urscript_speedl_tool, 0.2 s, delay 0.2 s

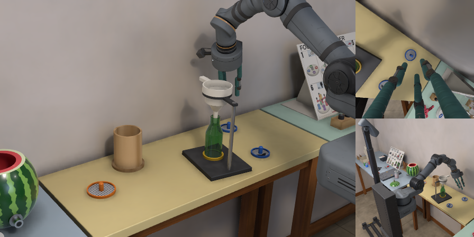R 195 651 1659, 13 92 38, -40 -30 87, 44. Base. Camera 813, 1 41 91, 100 -3 0

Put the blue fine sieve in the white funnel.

speedl(in_tool([-0.036, 0.003, 0.135, 0.20, 0.45, 0.04]), a=5)
rq_move(168)
set_base([0.000, 0.000, 0.00])
